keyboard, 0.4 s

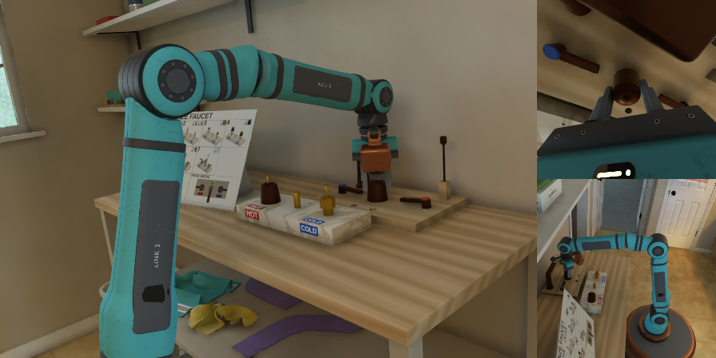R 240 325 1149, 0 100 0, 98 0 -19, 46. Base. Camera 382, -3 23 97, 99 11 0

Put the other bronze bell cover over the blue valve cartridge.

> a6 r63 s6 e1 x9
